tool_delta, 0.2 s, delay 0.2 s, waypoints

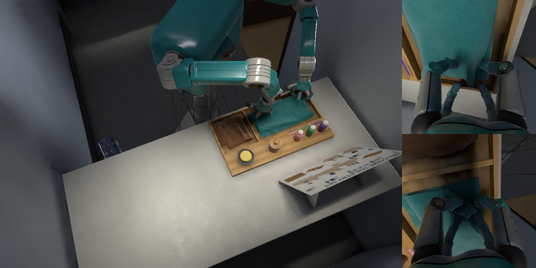R 219 1312 754, -12 99 8, 55 1 83, 33, tips 0 -24 123, 21 0 123, 0 23 123, -25 0 123. L 431 1310 839, 7 98 -19, -91 14 39, 51, tips 0 33 123, 32 0 123, 0 -32 123, -32 0 123. Base. Camera 1355, -6 90 44, 100 6 0

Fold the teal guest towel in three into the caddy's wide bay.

R504500470500500501536t500483501i520500501m500518501r484500501 L504496471501500500519t500509500i510500500m500490500r490500500 B500500500
